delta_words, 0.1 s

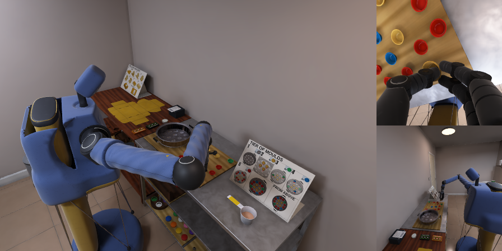R 105 989 1103, -3 97 24, 11 24 -96, 0, tips 0 -9 176, 15 9 177, -15 9 177. Base. Camera 1093, 1 52 85, 100 -2 0

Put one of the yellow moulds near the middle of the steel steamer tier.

R left 16 up 25 away 41 tipaway 0t500504498i500497499m500497499 B500500500
